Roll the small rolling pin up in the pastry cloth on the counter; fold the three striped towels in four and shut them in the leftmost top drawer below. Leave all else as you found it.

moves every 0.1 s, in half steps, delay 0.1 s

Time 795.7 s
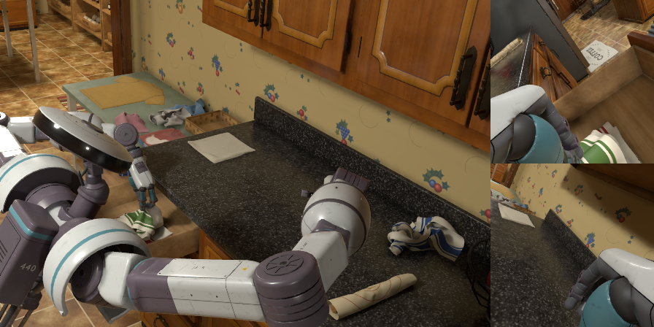C529 R572722587504596526515474595026t522535653i530581655m506582655e528669443 L429777675507600504439501580000t519449653i529440654m504440654e302717684

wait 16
L496492505
L494484508
L492480511
L490480510
L490478510
L490476510
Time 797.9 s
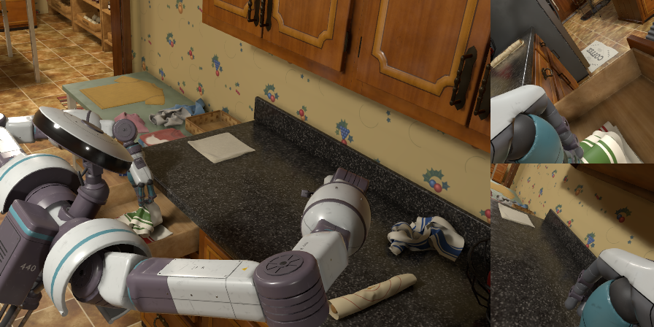C529 R572722587504596526515474595026t522535653i530581655m506582655e528669443 L427774676507600504439501580000t519449653i529440654m504440654e301717683

L490474513
L490472513
L489472512e496494499
L489470512
L489470512
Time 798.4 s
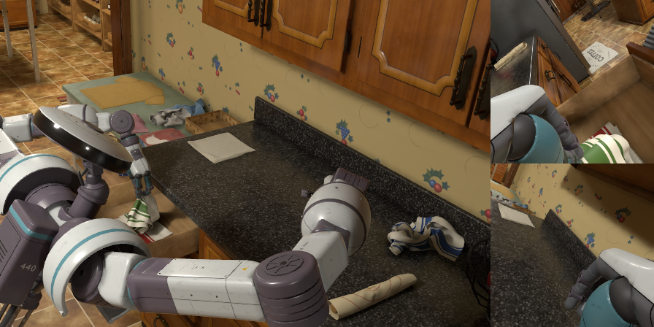C529 R572722587504596526515474595026t522535653i530581655m506582655e528669443 L425767679507600504440501580000t519449653i529440654m504440654e299718682

L490466513
L489466512
L489466512
L489466512
L489464512
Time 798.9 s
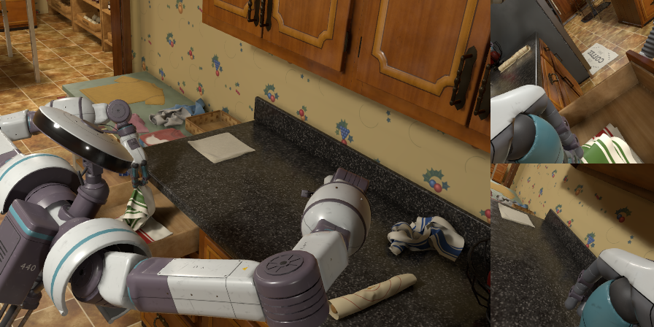C529 R572722587503596526515474595026t522535653i530581655m506582655e528668443 L421758683507600504440501580000t519449653i529440654m504440654e298718681

L489464512
L487464510
L488464509
L490466507
L491466508
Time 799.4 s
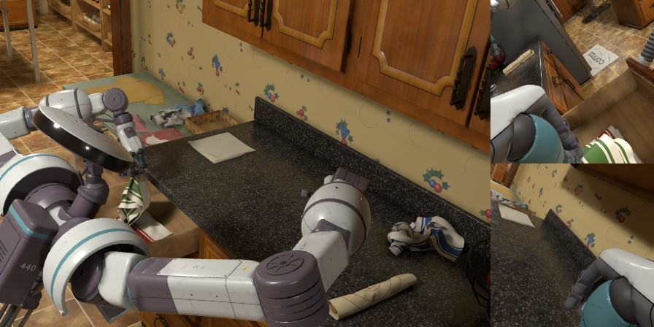C529 R572722587504596526515474595026t522535653i530581655m506582655e528668443 L418748685507600504440501580000t519449653i529440654m504440654e297718681

L492468507
L491468506
L492468504
L493470502
L493472502
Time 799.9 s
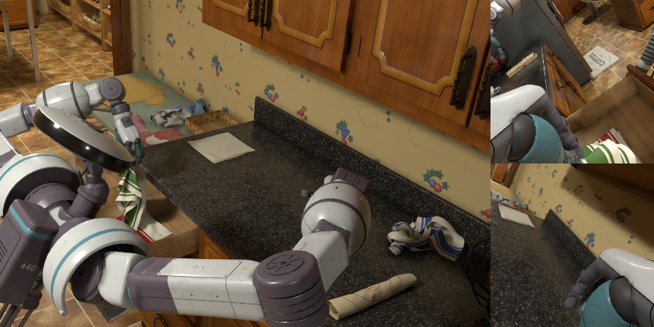C529 R572722587504596526515474595026t522535653i530581655m506582655e528668443 L416740687507600504439501580000t519449653i529440654m504440654e298718681

L493474502
L494474501
L496478499
L497480500
L497488500
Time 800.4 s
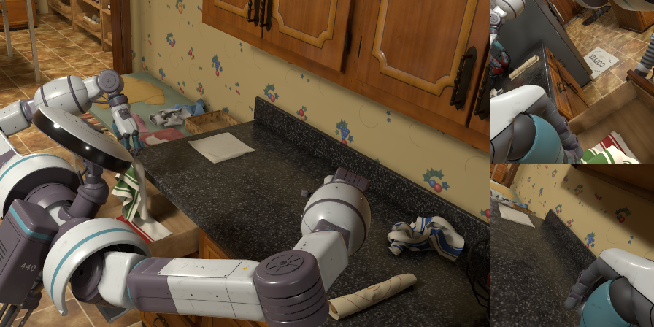C529 R572722587504596526515474595026t522535653i530581655m506582655e528668443 L414734687507600504440501580000t519449653i529440654m504440654e298717681

hold
hold
hold
hold
hold
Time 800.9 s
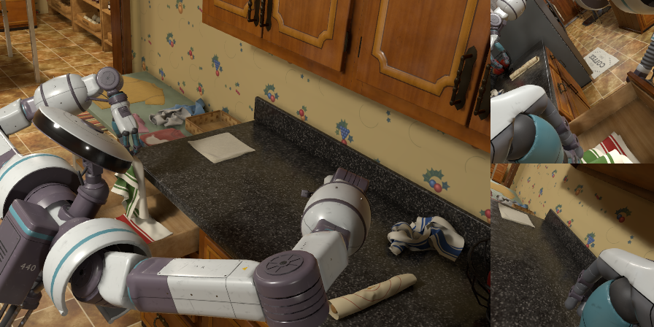C529 R572722587504596526515474595026t522535653i530581655m506582655e528668443 L414732687507600504440501580000t519449653i529440654m504440654e298717681

hold
hold
hold
hold
hold
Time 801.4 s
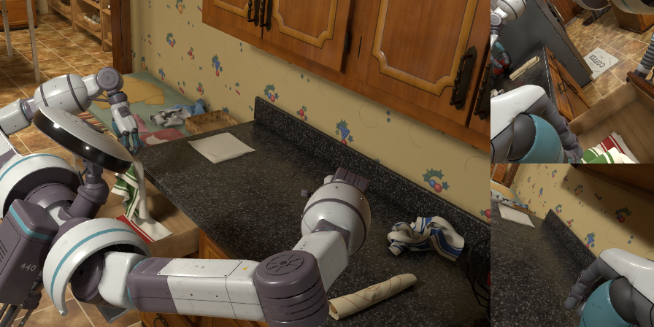C529 R572722587504596526515474595026t522535653i530581655m506582655e528668443 L414732687507600504440501580000t519449653i529440654m504440654e298717681

hold
hold
hold
hold
hold
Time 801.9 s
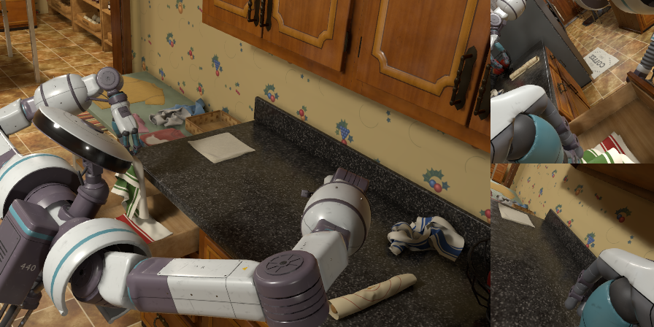C529 R572722587504596526515474595026t522535653i530581655m506582655e528668443 L414732687507600504440501580000t519449653i529440654m504440654e298717681

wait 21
R499498502500502503500t500499500i500501500 L500482500
R496498502501502506500m500501500 L498466499
R496498502501502508500 L498454496
R496498502502502511500t500499500i500501500 L499454494
R496496502502502511500t500498500m500501500 L501450496
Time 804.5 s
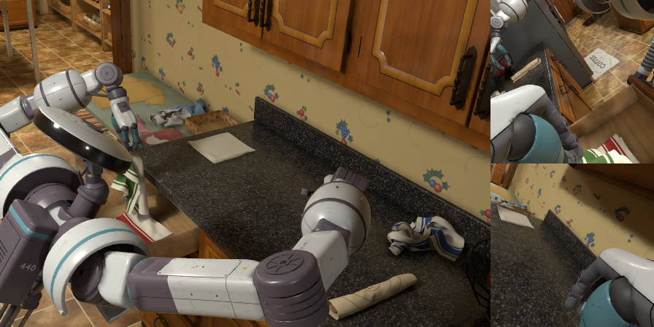C529 R571721588500596526517474595028t522534653i530582655m506582655e528669443 L414726687507600504440501580000t519449653i529440654m504440654e300715682

R493496502502502511500t500499500 L501450496
R493496502502502511500t500498500i500502500m500502500 L502448494
R493496502502502511500t500499500i500501500m500501500 L503446492
R493496502503502512500t500498500i500502500m500502500 L506444492
R493496502503502512500t500499500i500501500m500501500 L505442494
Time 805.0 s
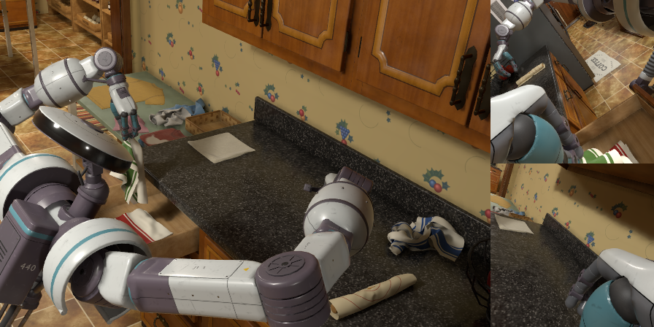C529 R569720588491596528521474594032t521532653i530584655m506584655e529670443 L414713685507600504440501580000t519449653i529440654m504440654e303711685

R493496502503502512500t500498500i500502500m500502500 L506442492
R493496502503502512500 L507442490
R493496502502502514500 L510440490498498499500
R492496504502502514500 L513438490497498498500
R492496504504502515500 L518434489498498496500e529470514
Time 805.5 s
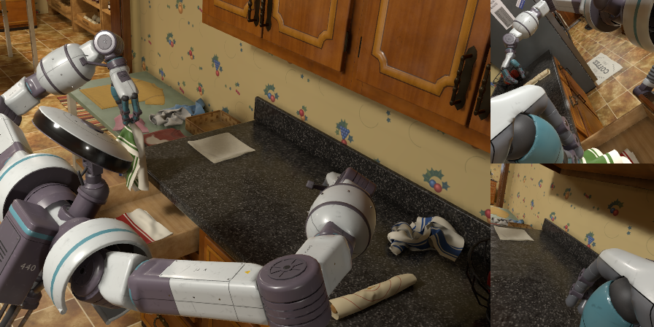C529 R567719589481593530526475593036t521530653i530586655m506586655e530671443 L416698683507600503439501579000t519449653i529440654m504440654e308704688

R492496504504502515500 L524434488498498496500e532468514
R493496502504502515500 L530434483496498495500e535464513
R493496502504504515500 L535432483e538458513
R490496503503504517500 L539434481499498494500e540458513
R490494503503502517500 L543436479498498493500
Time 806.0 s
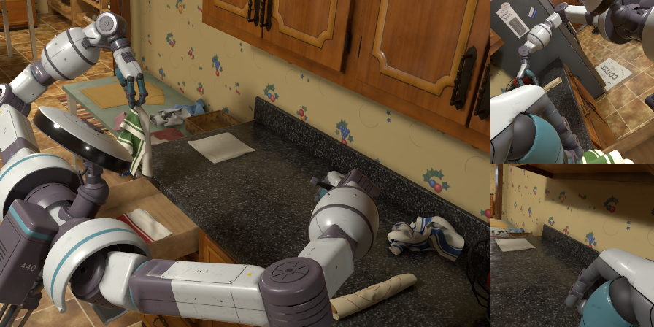C529 R565718590470589534531476592036t521530653i530586655m506586655e531673443 L422680680510599501438505578000t519449653i529440654m504440654e317695691

R490496503504502515500 L543442479496498495500
R492496504504502515500 L545446479496498495500
R492496504503502517500 L548452478498498493500
R490496503503504517500e506516499 L549458477498498493500
R490496503503504517500e506526495 L551462478
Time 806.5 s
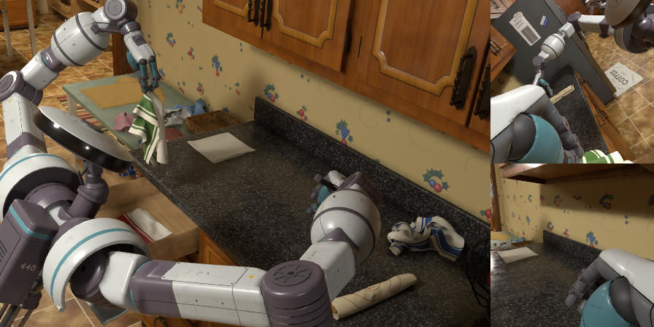C529 R562716591458583536536479591036t521530653i530586655m506586655e532675444 L434665674515599499437510577000t519449653i529440654m504439654e327684693

R490496503504504515500e507524498 L555464476498500496500
R492498504504502515500e507524498 L561468475498498493500
R492496504504502515500e506518499 L562470476498498493500
R492498504503502517500e505520496 L565472476
R490496503504504518500e505522496 L568472476498498496500
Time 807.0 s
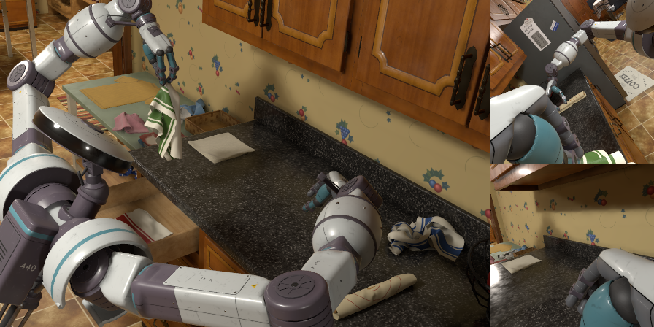C529 R559715592448576539542482589036t521530653i530586655m506586655e533680443 L448656668519598497437514576000t519449653i529440654m504439655e338675694

R492498501503504517500e504522495 L569476474498498493500
R492498501504502515500 L569478474498498493500
R490496503504502515500e504518498 L567480473498498493500
R491496506504502515500e505524496 L566482474
R490498503504502515500e504522495 L563484475498498496500
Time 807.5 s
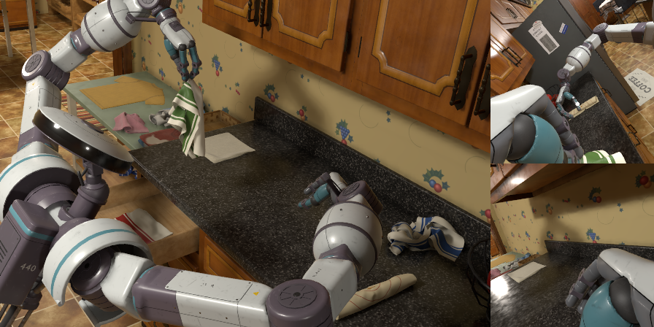C529 R556714593439567543546486588036t521530653i530586655m506586655e534685442 L466650661522597495436518575000t519449653i529440654m504439655e351666694

R490498503504504515500e502518497 L563486475498498496500
R490496503504504515500e502520497 L559488474499500494500
R489496504503502517500e504522498 L556488474499500494500
R489498504503502517500e502518497 L553490475498498496500
R490496503504504515500e501516496 L553492475498498496500
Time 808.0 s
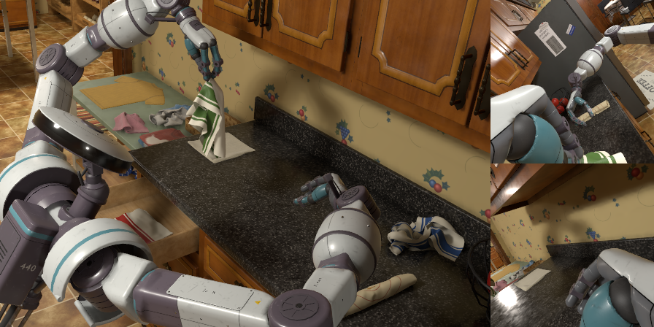C529 R553712594432557546550491586036t521530653i530586655m506586655e535691441 L482646654525597494436521574000t519449653i529440654m504439655e363660692

R490498503504504515500e502522497 L551494475498498496500
R490496503503502517500e502520497 L548492476498500496500
R490498503503502517500e502522497 L547494477498500496500
R490498503504502515500e501520496 L545494479
R490498503503502512500e501520496 L544494481500498497500
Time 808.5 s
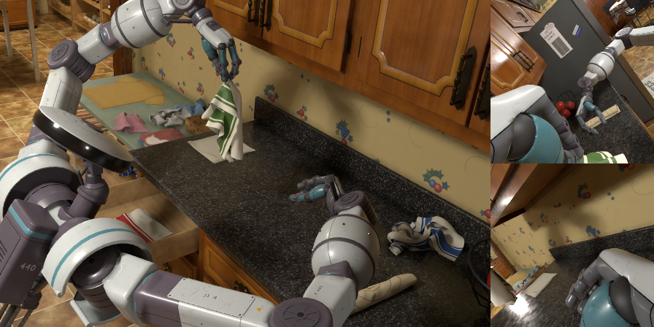C529 R550711596426545549553496585036t521530653i530586655m506586655e536695441 L495644648527596493436524573000t519449653i529440654m504439655e373656690

R490496503503502512500e501514498 L541496478501498496500
R490496503503502512500e501514498 L537496480
R490498503502502511500e501516498 L532498484498500496500
L522500491
R499500502500502503500 L510502497
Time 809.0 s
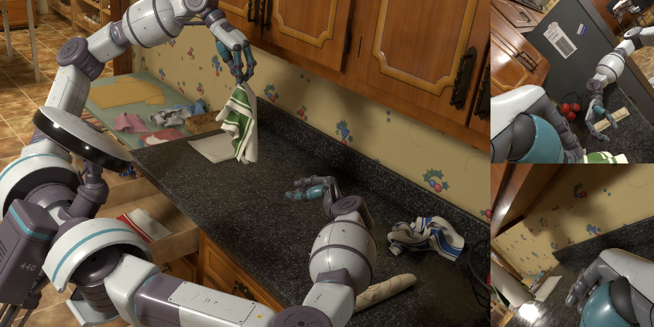C529 R548710596422537551555499584036t521530653i530586655m506586655e536699440 L505643643529595493436525573000t519449653i529440654m504439655e381653688

hold
hold
hold
hold
hold
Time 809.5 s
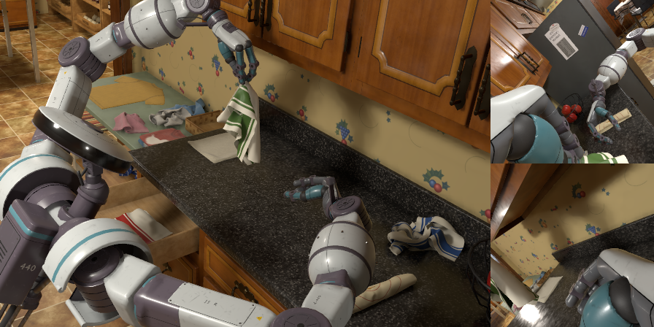C529 R548710597422535552556500583036t521530653i530586655m506586655e536700440 L507643643530595492436526573000t518449653i529440654m504439655e382653688

hold
hold
hold
hold
hold
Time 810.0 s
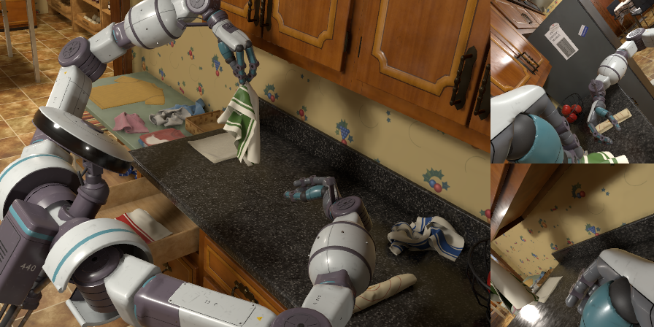C529 R548710597422535552556500583036t521530653i530586655m506586655e536700440 L507643643530595492436526573000t518449653i529440654m504439655e382653688

hold
hold
hold
hold
hold
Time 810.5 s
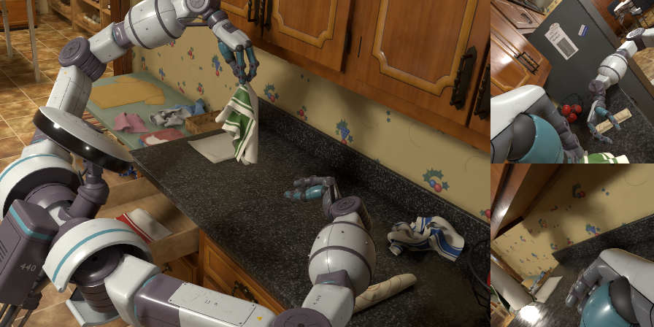C529 R548710597422535552556500583036t521530653i530586655m506586655e536700440 L507643643530595492436526573000t518449653i529440654m504439655e382653688

hold
hold
hold
hold
hold
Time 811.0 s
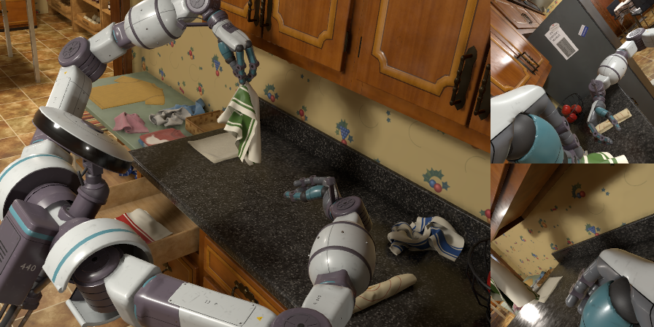C529 R548710597422535552556500583036t521530653i530586655m506586655e536700440 L507643643530595492436526573000t518449653i529440654m504439655e382653688

hold
hold
hold
hold
hold
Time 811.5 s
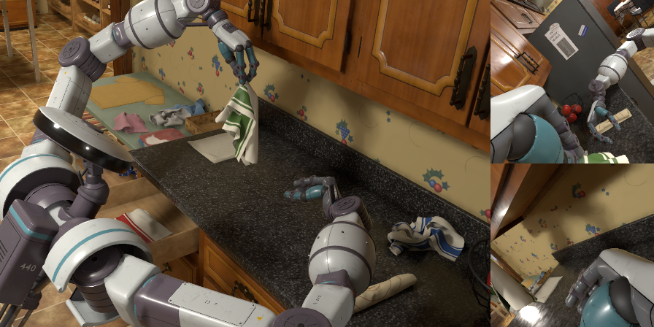C529 R548710597422535552556500583036t521530653i530586655m506586655e536700440 L507643643530595492436526573000t518449653i529440654m504439655e382653688

hold
hold
hold
hold
hold
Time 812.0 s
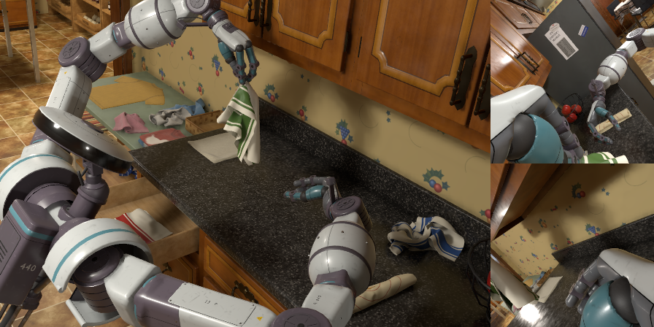C529 R548710597422535552556500583036t521530653i530586655m506586655e536700440 L507643643530595492436526573000t518449653i529440654m504439655e382653688

hold
hold
hold
hold
hold
hold
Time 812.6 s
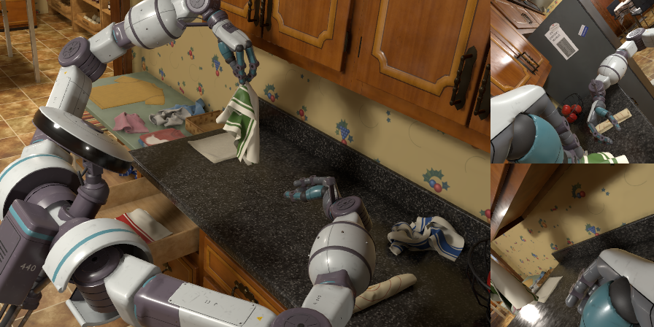C529 R548710597422535552556500583036t521530653i530586655m506586655e536700440 L507643643530595492436526573000t518449653i529440654m504439655e382653688

hold
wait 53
R499500502t500501500i500499500m500499500
R491500506502504501500t501500500i500500499e500508497
R480498513504508505500t500501500e499518494
R474496518505512506500
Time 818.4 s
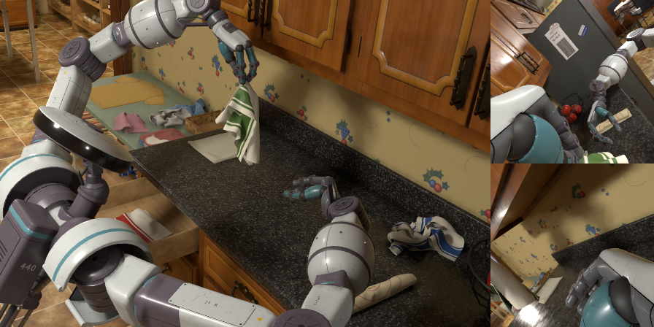C529 R547710598423534554557500582035t522530653i530585654m506586655e536700440 L507643643530595492436526573000t518449653i529440654m504439655e382653688

R469496522505514506500i500499501
R465494527505516506500
R463496527507518508500i500500501m500499499
R461496529507520508500i500499500m500499500
R459496529506520509500t500501500m500499500
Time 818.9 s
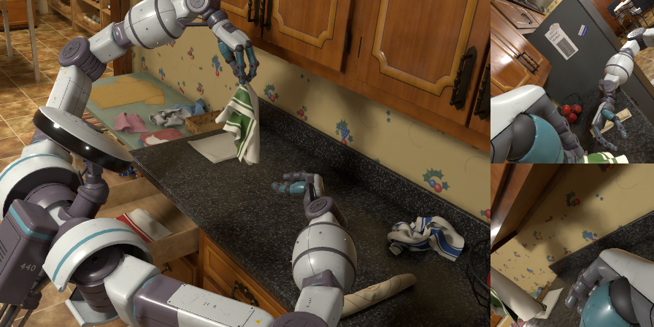C529 R539708604429526565568500574034t521531653i530585655m506585654e535701438 L507643643530595492436526573000t518449653i529440654m504439655e382653688

R459494529506518509500
R460496530507518508500i500499500m500499500
R463496527505516506500t500501500
R464496525505516506500
R467496525505516506500i500498500
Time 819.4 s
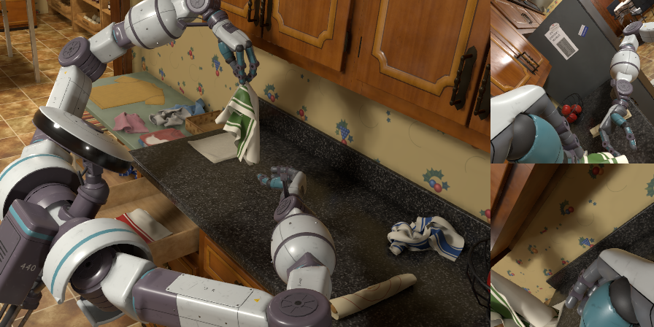C529 R530707611438519576577501563032t521532653i530584655m506584655e534689440 L507643643530595492436526573000t518449653i529440654m504439655e382653688

R464496525505516506500t500501500i500499500m500499500
R463496527505516506500i500499500e486394556
R464496528505516506500e484392563
R465496527502516507500t500501500e482402569
R471498523502514507500e485424561
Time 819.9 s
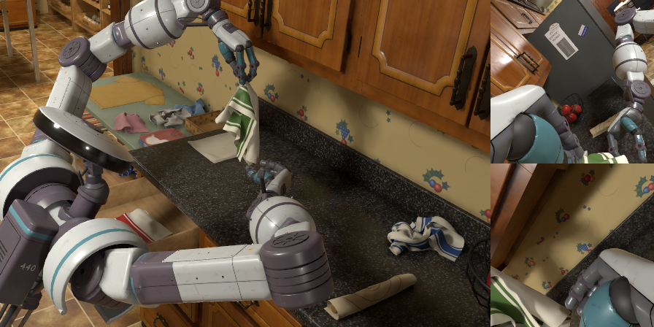C529 R521705619450510586586504550029t522533653i530583655m506583655e531663452 L507643643530595492436526573000t518449653i529440654m504439655e382653688

R474500518504512505500
R484500511
hold
hold
hold
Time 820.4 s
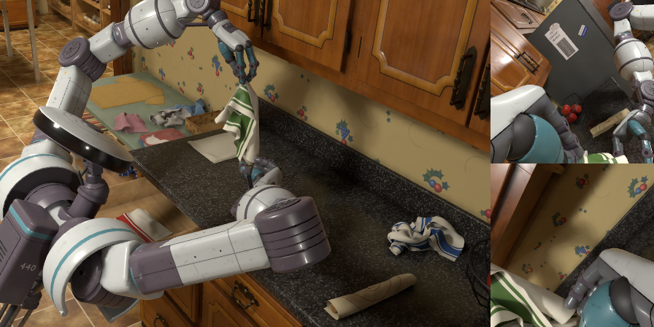C529 R517705622455507589589505544029t522534653i530583655m506583655e529652462 L507643643530595492436526573000t518449653i529440654m504439655e382653688

hold
hold
hold
hold
hold
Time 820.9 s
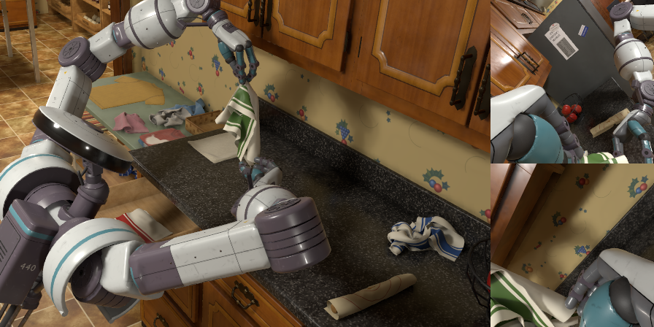C529 R517705622455507589589505544029t522534653i530583655m506583655e529652462 L507643643530595492436526573000t518449653i529440654m504439655e382653688

hold
hold
hold
hold
hold
hold
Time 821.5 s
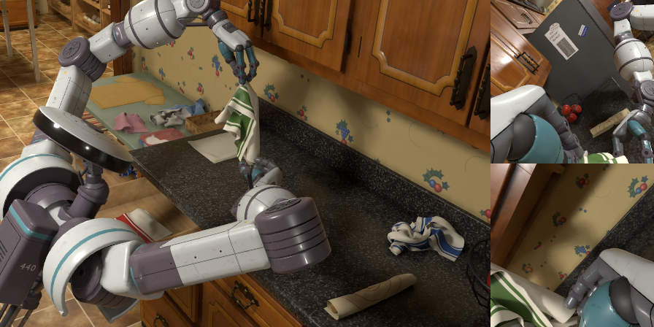C529 R517705622455507589589505544029t522534653i530583655m506583655e529652462 L507643643530595492436526573000t518449653i529440654m504439655e382653688

hold
hold
hold
hold
hold
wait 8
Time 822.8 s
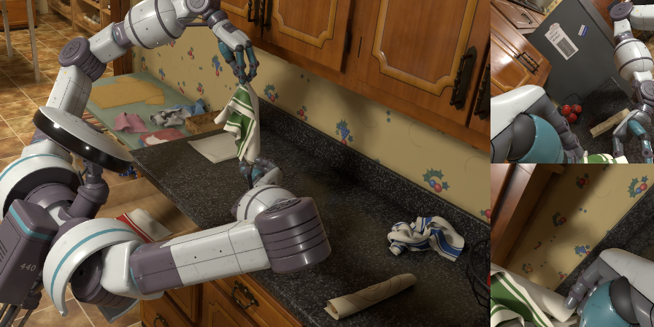C529 R517705622455507589589505544029t522534653i530583655m506583655e529652462 L507643643530595492436526573000t518449653i529440654m504439655e382653688

hold
hold
Lt507467485
hold
hold
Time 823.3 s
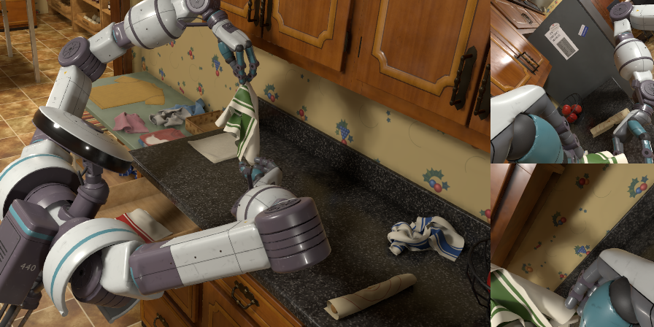C529 R517705622455507589589505544029t522534653i530583655m506583655e529652462 L507643643530595492436526573000t518448653i529440654m504439655e382653688

hold
hold
hold
hold
hold
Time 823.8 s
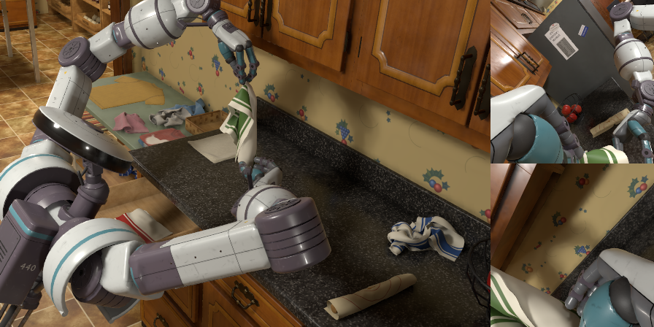C529 R517705622455507589589505544029t522534653i530583655m506583655e529652462 L507643643530595492436526573000t517448653i529440654m503438655e382653688

hold
hold
hold
hold
hold
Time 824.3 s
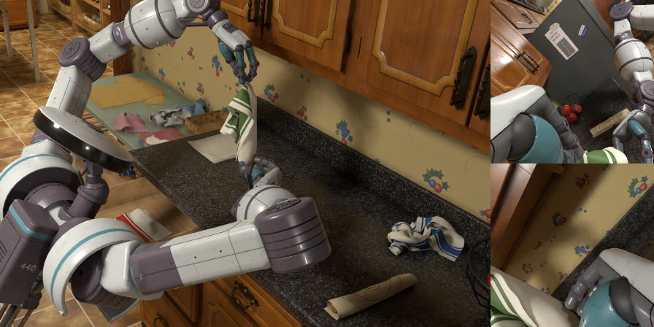C529 R517705622455507589589505544029t522534653i530583655m506583655e529652462 L507643643530595492436526573000t517448653i529440654m503438655e382653688

hold
hold
hold
hold
hold
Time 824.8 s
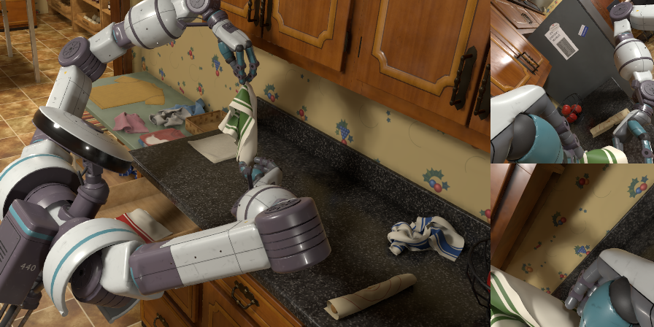C529 R517705622455507589589505544029t522534653i530583655m506583655e529652462 L507643643530595492436526573000t517448653i529440654m503438655e382653688

hold
hold
hold
hold
hold
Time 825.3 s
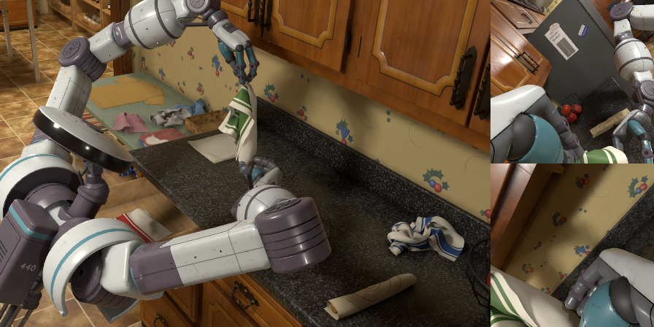C529 R517705622455507589589505544029t522534653i530583655m506583655e529652462 L507643643530595492436526573000t517448653i529440654m503438655e382653688

R496500502
R491500506
R487500508
R485498506
R484498508
